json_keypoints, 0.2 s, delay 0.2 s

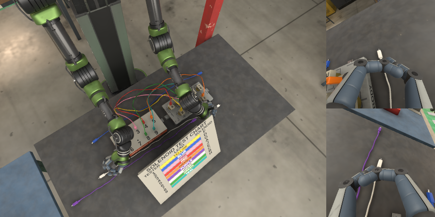R 663 -306 873, 10 -80 -60, -86 -38 35, 0, tips 0 -19 145, 12 -21 98, -12 18 146. L 616 358 875, -7 78 -62, 91 -20 -36, 0, tips 0 19 145, 12 22 98, -12 -19 147. Base. Camera 881 -116 1979, -33 18 -93, 46 89 1
{"right": {"points": [650.8, -210.6, 944.6, 672.0, -302.2, 869.4, 654.5, -309.9, 876.6], "thumb": [0.0, -19.2, 145.3], "index": [11.5, -21.3, 97.8], "middle": [-11.5, 18.0, 146.5]}, "left": {"points": [624.5, 263.7, 949.0, 625.0, 355.9, 871.5, 606.8, 359.8, 878.7], "thumb": [0.0, 18.7, 145.2], "index": [11.5, 21.7, 97.6], "middle": [-11.5, -18.5, 146.7]}, "base": [0.0, 0.0, 0.000]}

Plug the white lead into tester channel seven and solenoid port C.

{"right": {"points": [650.4, -210.1, 943.5, 671.8, -301.7, 868.3, 654.0, -309.5, 875.6], "thumb": [0.0, -19.0, 145.3], "index": [11.5, -21.3, 98.3], "middle": [-11.5, 18.5, 146.3]}, "left": {"points": [624.7, 262.3, 944.9, 624.3, 356.1, 869.4, 605.6, 359.6, 876.6], "thumb": [0.0, 18.9, 145.2], "index": [11.5, 21.3, 96.9], "middle": [-11.5, -18.2, 146.6]}}
